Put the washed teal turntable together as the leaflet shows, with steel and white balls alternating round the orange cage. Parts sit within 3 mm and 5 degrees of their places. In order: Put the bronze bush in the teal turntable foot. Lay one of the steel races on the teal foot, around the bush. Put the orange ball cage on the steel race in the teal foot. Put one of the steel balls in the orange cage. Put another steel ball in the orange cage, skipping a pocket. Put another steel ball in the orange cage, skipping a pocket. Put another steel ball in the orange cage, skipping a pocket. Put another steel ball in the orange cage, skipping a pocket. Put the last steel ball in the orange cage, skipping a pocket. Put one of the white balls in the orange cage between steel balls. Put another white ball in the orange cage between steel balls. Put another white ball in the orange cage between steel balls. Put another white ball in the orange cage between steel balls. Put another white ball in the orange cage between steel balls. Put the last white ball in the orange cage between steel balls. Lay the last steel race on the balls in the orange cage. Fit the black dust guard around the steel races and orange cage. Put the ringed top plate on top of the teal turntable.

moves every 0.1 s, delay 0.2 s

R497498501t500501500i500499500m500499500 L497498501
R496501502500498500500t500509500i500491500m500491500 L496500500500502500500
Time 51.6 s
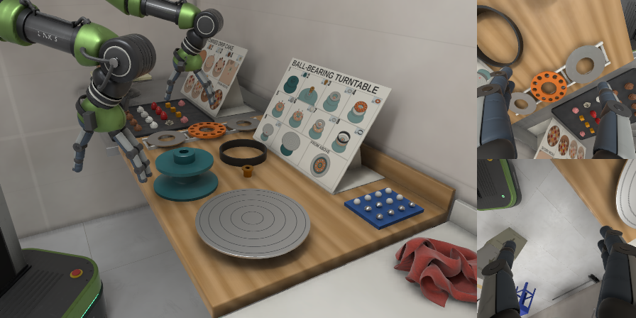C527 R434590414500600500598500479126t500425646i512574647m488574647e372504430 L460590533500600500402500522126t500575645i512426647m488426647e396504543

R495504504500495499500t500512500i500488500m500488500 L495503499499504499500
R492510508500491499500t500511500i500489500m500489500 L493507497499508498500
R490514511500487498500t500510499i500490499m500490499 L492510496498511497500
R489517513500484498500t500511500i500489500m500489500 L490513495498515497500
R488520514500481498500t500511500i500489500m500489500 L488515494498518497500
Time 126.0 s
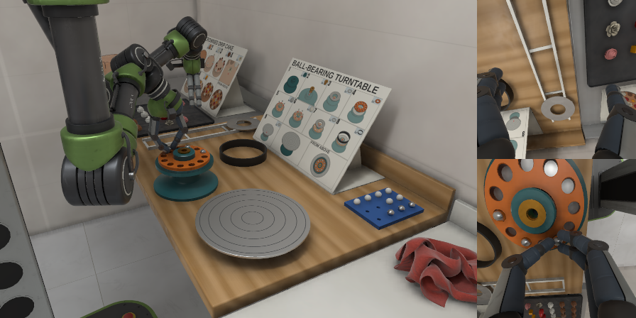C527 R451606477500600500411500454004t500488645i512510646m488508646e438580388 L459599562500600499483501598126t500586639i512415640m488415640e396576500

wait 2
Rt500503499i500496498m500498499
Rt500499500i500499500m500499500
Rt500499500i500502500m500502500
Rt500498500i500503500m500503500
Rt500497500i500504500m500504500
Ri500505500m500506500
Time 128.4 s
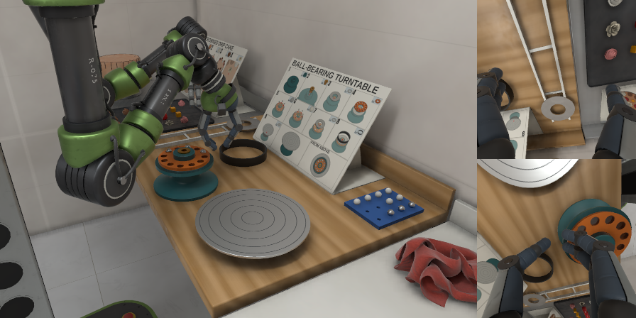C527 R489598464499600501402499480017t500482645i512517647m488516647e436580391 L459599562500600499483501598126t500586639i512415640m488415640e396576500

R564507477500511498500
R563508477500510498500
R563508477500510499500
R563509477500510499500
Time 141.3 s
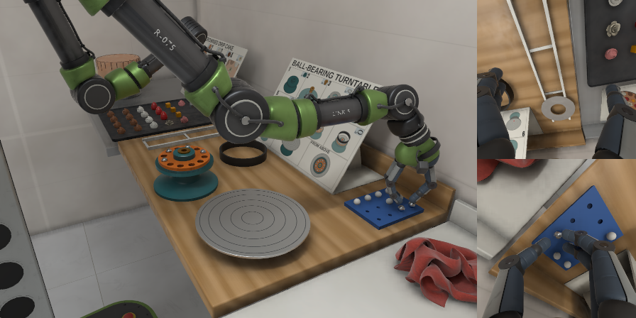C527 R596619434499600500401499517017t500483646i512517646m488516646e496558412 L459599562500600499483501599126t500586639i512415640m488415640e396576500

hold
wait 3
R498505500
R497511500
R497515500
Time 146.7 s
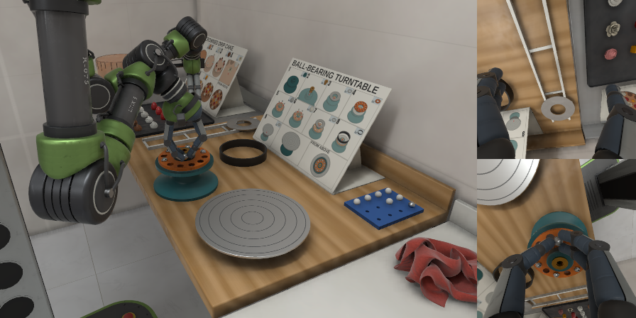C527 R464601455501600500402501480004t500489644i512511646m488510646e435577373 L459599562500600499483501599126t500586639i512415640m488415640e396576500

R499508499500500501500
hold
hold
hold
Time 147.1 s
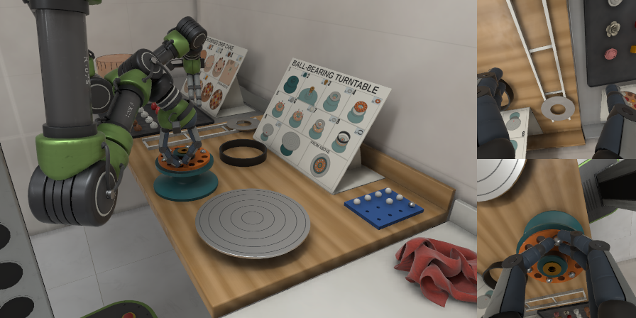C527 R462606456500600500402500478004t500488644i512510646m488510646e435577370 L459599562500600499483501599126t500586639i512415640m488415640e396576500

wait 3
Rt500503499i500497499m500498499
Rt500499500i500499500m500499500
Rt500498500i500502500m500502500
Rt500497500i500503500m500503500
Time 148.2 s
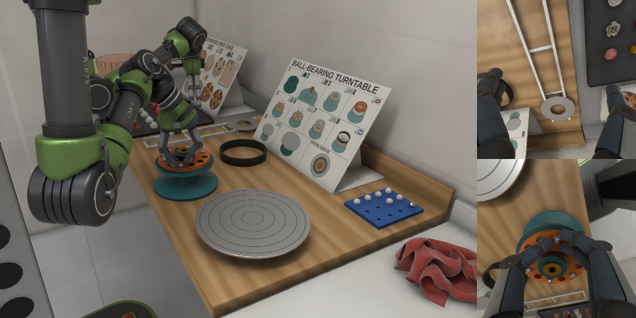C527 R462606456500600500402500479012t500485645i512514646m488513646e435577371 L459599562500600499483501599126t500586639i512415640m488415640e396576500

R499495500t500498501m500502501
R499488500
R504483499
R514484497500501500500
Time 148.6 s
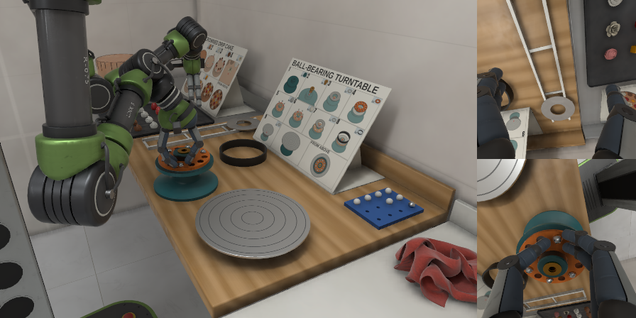C527 R462605456500600500402500479018t500482645i512517646m488517646e435577371 L459599562500600499483501599126t500586639i512415640m488415640e396576500

R529489495
R545494494500502500500
R557498493
R563500492500502499500
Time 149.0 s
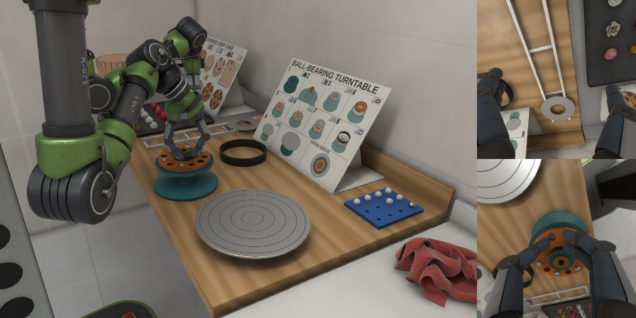C527 R468600455499600500402499479019t500481646i512517646m488517647e434577373 L459599562500600499483501599126t500586639i512415640m488415640e396576500

R566502491
R566503491500502499500
R567504490500502499500
R566505490
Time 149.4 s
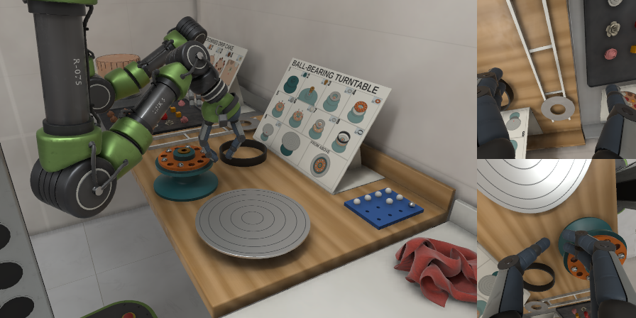C527 R491600453499600500402499481019t500481646i512517646m488517647e430579382 L459599562500600499483501598126t500586639i512415640m488415640e396576500

R567506491500502498500
R566506491
R566506491500502499500
R566506491
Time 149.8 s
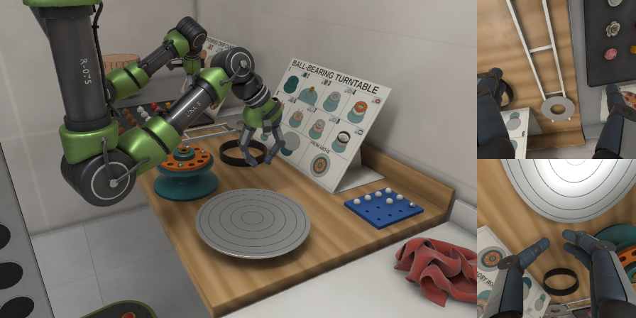C527 R514602450499600500401499484019t500481646i512517646m488517647e436580393 L459599562500600499483501599126t500586639i512415640m488415640e396576500

R566506491500502499500
R566507492
R566507492
R566508492500501499500
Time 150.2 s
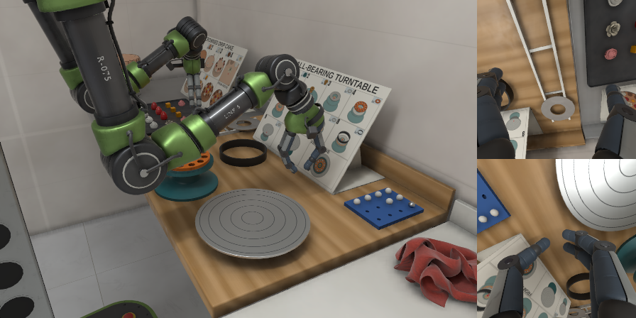C527 R538605447499600500401499486019t500481646i512517646m488517647e449579402 L459599562500600499483501599126t500586639i512415640m488415640e396576500

R566508492500502499500
R566508491
R565509492500502499500
R565509492
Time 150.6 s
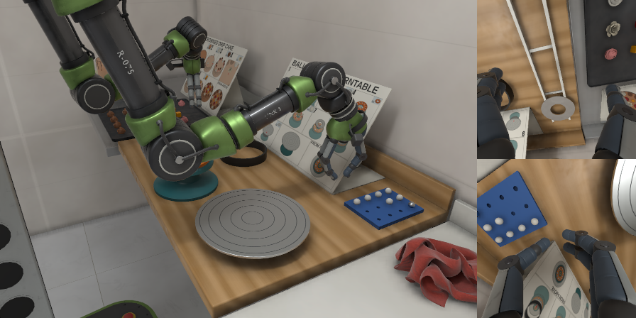C527 R561608444499600500401499487019t500481646i512517646m488517647e466575407 L459599562500600499483501599126t500586639i512415640m488415640e396576500

R565511492500502499500
R565511492
R560513493500502499500
R552513495
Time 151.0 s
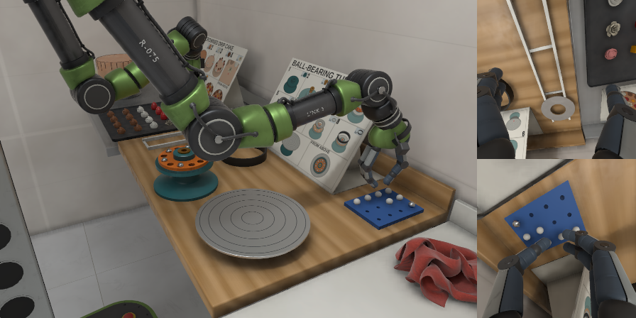C527 R585612441499600500401499489019t500481646i512517646m488517647e484566411 L459599562500600499483501599126t500586639i512415640m488415640e396576500

R538514496500502498500
R521515499
R507513500
hold
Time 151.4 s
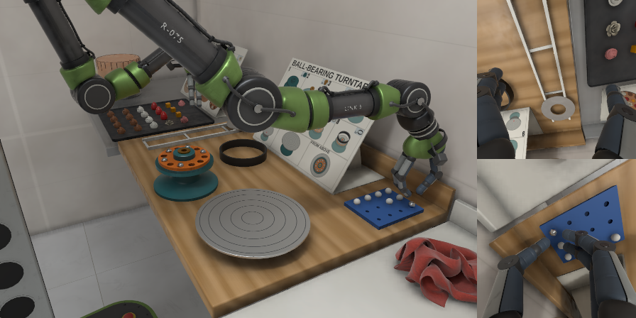C527 R603617438499600500400499491019t500481646i512517646m488517647e501553413 L460599562500600499483501599126t500586639i512415640m488415640e396576500

hold
hold
hold
hold
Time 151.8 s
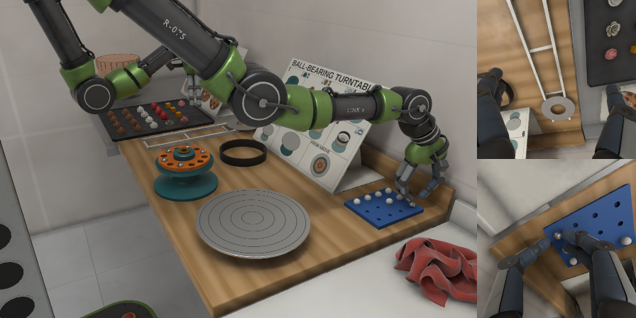C527 R604620438500600500400500492019t500481646i512517646m488517647e504550413 L459599562500600499483501599126t500586639i512415640m488415640e396576500

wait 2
R498505500t500502499i500499500m500498499
R498511500t500506498i500497499m500496499
R498515500t500502500i500499500m500499500
R499514500t500503499i500498499m500497499
R498509499t500498501i500500501m500501501
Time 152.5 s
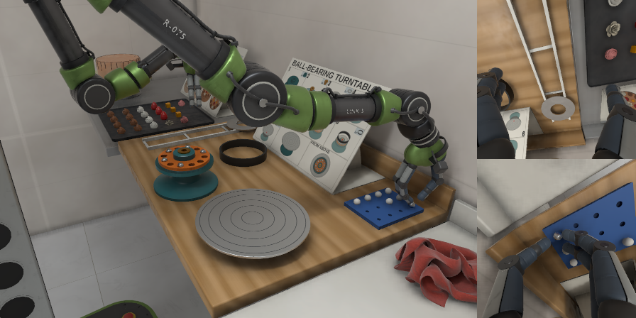C527 R604621439500600500400500492016t500483645i512516646m488516646e504550413 L459599562500600499483501599126t500586639i512415640m488415640e396576500

hold
R498500499m500501501
hold
hold
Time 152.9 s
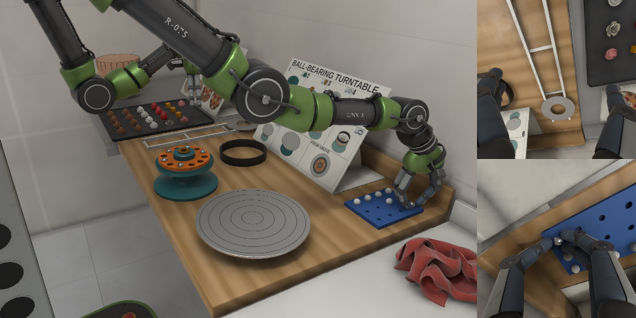C527 R604625439500600500400500492013t500484645i512515646m488515646e505549414 L459599562500600499483501599126t500586639i512415640m488415640e396576500

Rt500503500i500496500m500497500
Rt500504500m500496500
Ri500495500m500495500
Rt500504500i500498500m500495500
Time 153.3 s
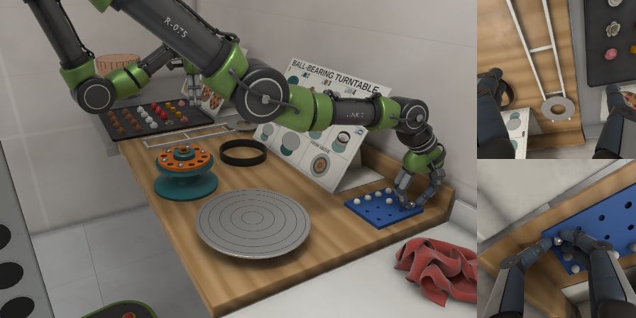C527 R604625439500600500400500492011t500485645i512514646m488514646e505549414 L459599562500600499483501599126t500586639i512415640m488415640e396576500

Rt500499500i500501500m500495500
Rt500502499i500498499m500499499
Rt500505497i500495498m500497498
Rt500509496i500493497m500496497
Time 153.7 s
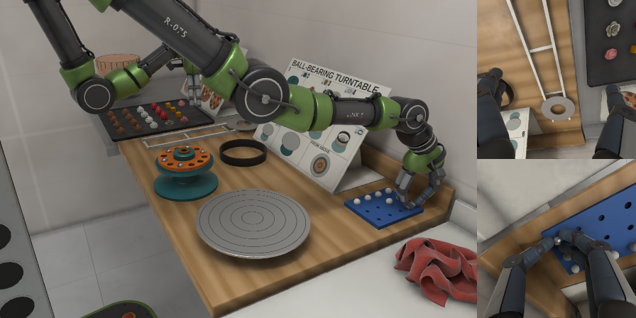C527 R604625439500600500400500492007t500487645i512513647m488510647e505549414 L459599562500600499483501599126t500586639i512415640m488415640e396576500

R498499500t500508497m500495498
R498492500i500494498
R497485500
R490480501t500506498
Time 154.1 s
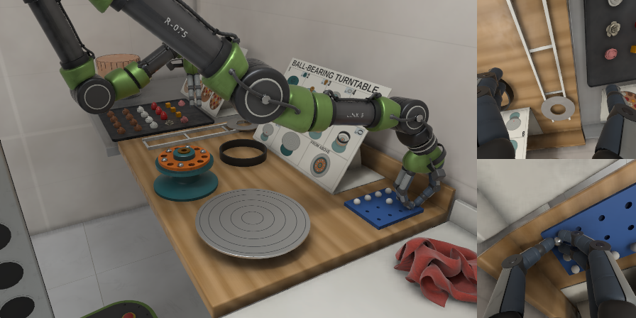C527 R604625439500600500400500492005t500489644i512511646m488510646e505549414 L459599562500600499483501599126t500586639i512415640m488415640e396576500

R479480503500499500500i500493498
R462480507
R449481509500498500500
R440483511500498501500
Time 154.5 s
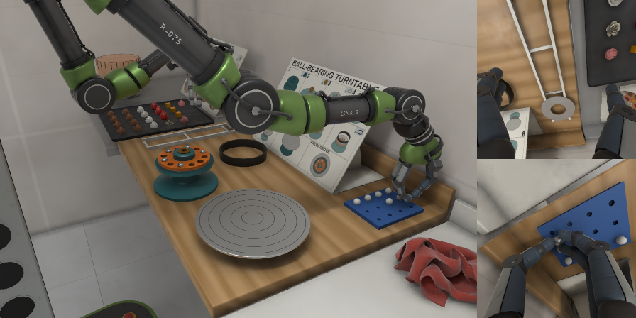C527 R600619439500600500400500491005t500489644i512511646m488509646e500554413 L459599562500600499483501598126t500586639i512415640m488415640e396576500

R436485511500497501500
R435486512500497501500
R434487512500497501500
R435488512500496501500
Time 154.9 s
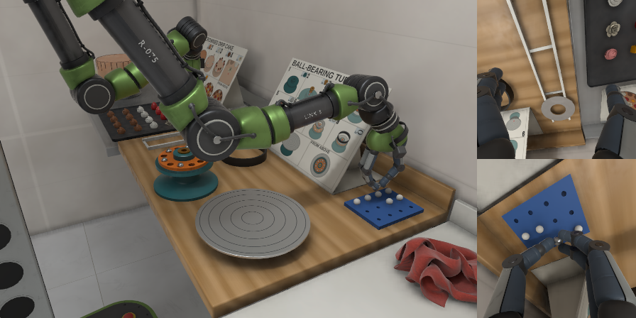C527 R579613443501600500401501489004t500488644i512511646m488509646e483567411 L459599562500600499483501598126t500586639i512415640m488415640e396576500

R434489512500496501500
R435489512500495501500
R434489512500495501500
R435490512500495501500
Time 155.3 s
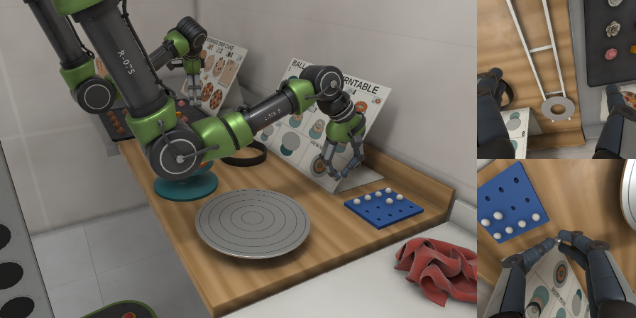C527 R557609447501600500401501484004t500488644i512511646m488509646e466575408 L459599562500600499483501599126t500586639i512415640m488415640e396576500

R434490512500495501500
R435491512500494501500
R435491512500493501500
R435492512500492501500
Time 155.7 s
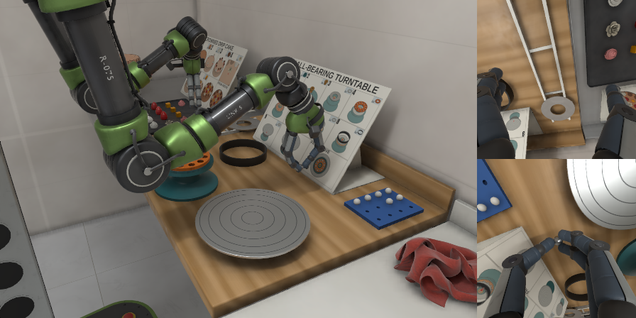C527 R534605452501600500402501478004t500489644i512511646m488509646e450579403 L459599562500600499483501598126t500586639i512415640m488415640e396576500

R434492512500491501500
R434492512500491501500
R434493512500490501500
R435494512500489501500
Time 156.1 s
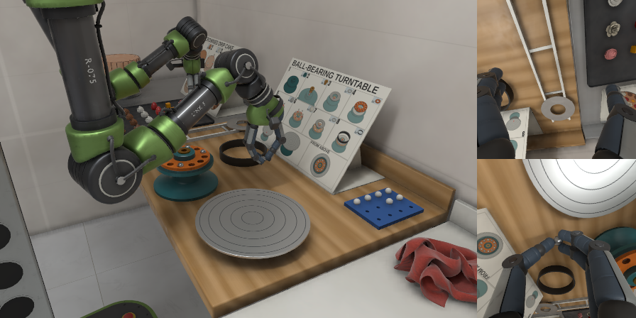C527 R511602456501600500405501469004t500489644i512511646m488509646e438580395 L459599562500600499483501599126t500586639i512415640m488415640e396576500

R435496512500487501500
R437498511500486501500
R443501510500486501500
R458506508500488501500
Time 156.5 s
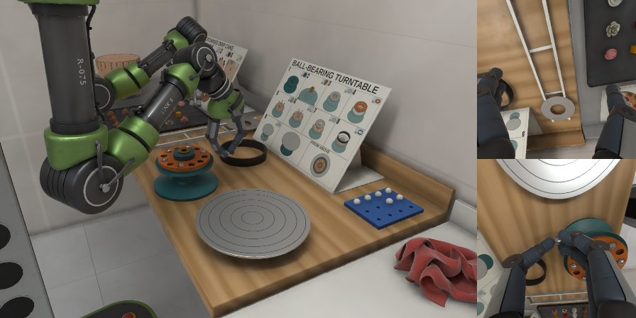C527 R488600460501600500410500456004t500489644i512511646m488509646e432579385 L459599562500600499483501599126t500586639i512415640m488415640e396576500

R474510505500491501500
R488513502
R495514501
R498510500501499500500
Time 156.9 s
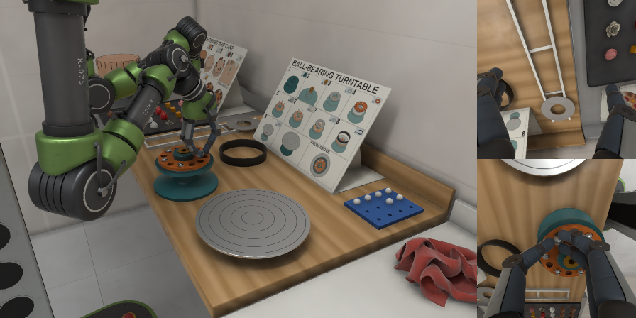C527 R474602463500600500417500444004t500489644i512511646m488509646e432578378 L459599562500600499483501599126t500586639i512415640m488415640e396576500

R499505500
hold
hold
hold
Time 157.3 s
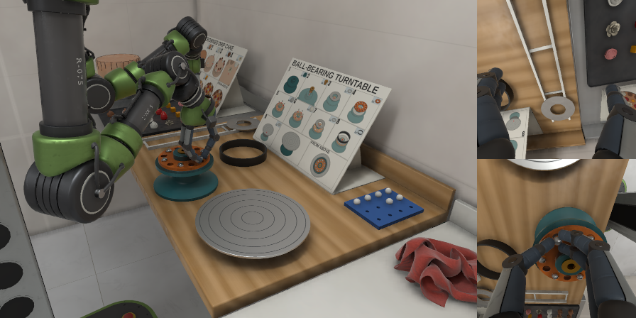C527 R474606463500600500418500443004t500489644i512511646m488509646e431578376 L459599562500600499483501599126t500586639i512415640m488415640e396576500

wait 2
Rt500503499i500496499m500498500
Rt500501500i500499500m500499500
Rt500498500i500501500m500501500
Rt500497500i500503500m500503500
Rt500496500i500504500m500504500
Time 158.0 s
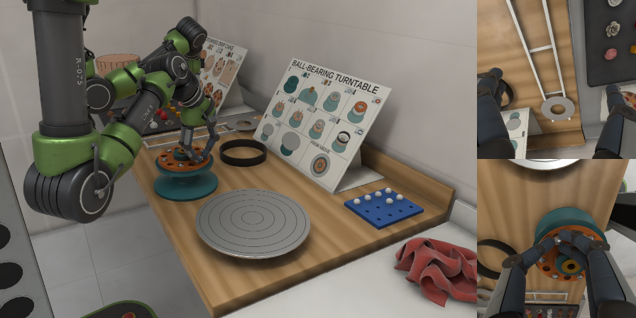C527 R474606463500600500418500443006t500488645i512512647m488510646e431578376 L459599562500600499483501599126t500586639i512415640m488415640e396576500

Ri500504500m500505500
Rm500504500
Rt500498500m500503500
R500496499
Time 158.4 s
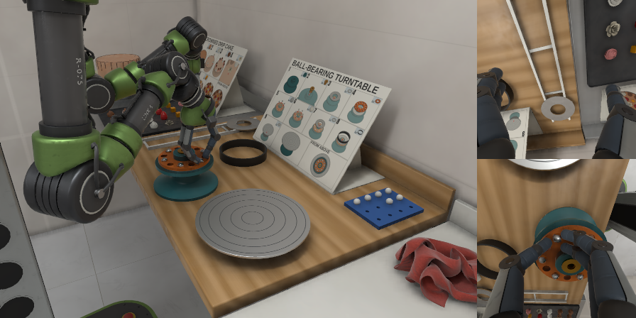C527 R474606463500600500418500443014t500484645i512516647m488514646e431578376 L459599562500600499483501598126t500586639i512415640m488415640e396576500

R500489499m500502501
R503484499500502500500
R508484498500505500500
R520488495500510500500
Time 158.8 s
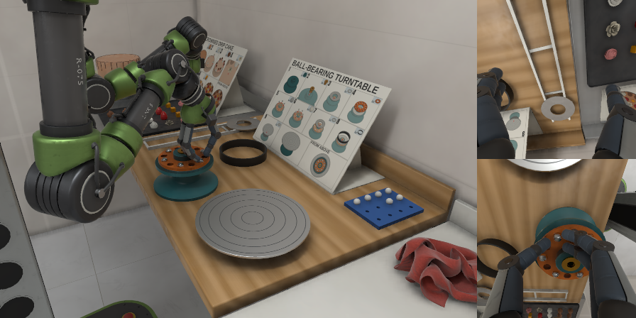C527 R474604463500600500418501443017t500482645i512517647m488516647e431578376 L459599562500600499483501599126t500586639i512415640m488415640e396576500

R537493491500515500500
R552498488499518500500
R560502486499519500500
R563505485499518500500
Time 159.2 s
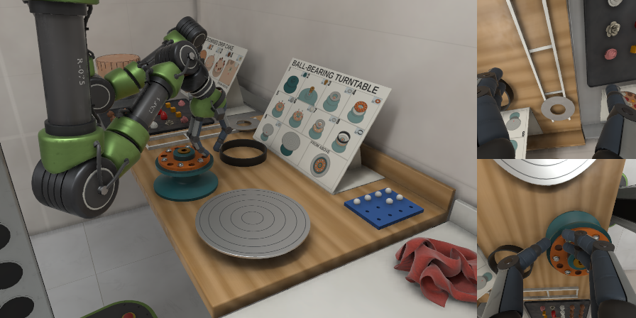C527 R483600461500600501411500454017t500482645i512517647m488517647e431579381 L459599562500600499483501599126t500586639i512415640m488415640e396576500

R564507485500518499500
R564507485500518499500
R564508485500517499500
R564509485500517499500
